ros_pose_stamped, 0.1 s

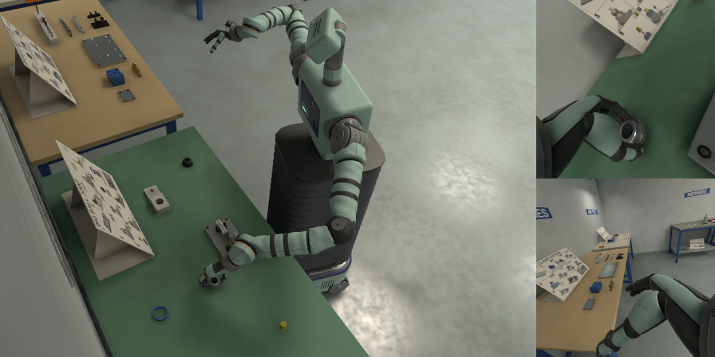R 358 -459 1148, 78 9 -62, 1 -99 -13, 81, tips 13 -10 103, 18 89 104, 3 90 105. L 545 421 837, 0 0 -100, -100 3 0, 40, tips 13 -13 104, 20 -66 105, 5 -66 105. Base. Camera 717 1206 2235, -25 -62 -74, -95 30 8
right_pose: {position: {x: 0.3577, y: -0.4592, z: 1.1481}, orientation: {x: -0.899, y: 0.022, z: -0.433, w: 0.059}}
right_gripper: {position: 0.0806}
right_thumb: {thumb_x: 0.0126, thumb_y: -0.0103, thumb_z: 0.1033}
right_index: {index_x: 0.0178, index_y: 0.0890, index_z: 0.1043}
right_middle: {middle_x: 0.0034, middle_y: 0.0896, middle_z: 0.1053}
left_pose: {position: {x: 0.5453, y: 0.4209, z: 0.8375}, orientation: {x: 0.696, y: -0.718, z: 0.000, w: 0.001}}
left_gripper: {position: 0.0402}
left_thumb: {thumb_x: 0.0130, thumb_y: -0.0132, thumb_z: 0.1042}
left_index: {index_x: 0.0199, index_y: -0.0657, index_z: 0.1053}
left_middle: {middle_x: 0.0054, middle_y: -0.0663, middle_z: 0.1049}
base: {forward: 0.0000, left: 0.0000, turn_left: 0.000}

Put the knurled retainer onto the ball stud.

right_pose: {position: {x: 0.3580, y: -0.4588, z: 1.1482}, orientation: {x: -0.899, y: 0.022, z: -0.433, w: 0.059}}
left_pose: {position: {x: 0.5453, y: 0.4203, z: 0.8425}, orientation: {x: 0.694, y: -0.720, z: -0.001, w: -0.001}}
left_gripper: {position: 0.0251}
left_thumb: {thumb_x: 0.0148, thumb_y: -0.0349, thumb_z: 0.0990}
left_index: {index_x: 0.0187, index_y: -0.0540, index_z: 0.1031}
left_middle: {middle_x: 0.0054, middle_y: -0.0556, middle_z: 0.1018}
base: {forward: 0.0000, left: -0.0001, turn_left: 0.000}
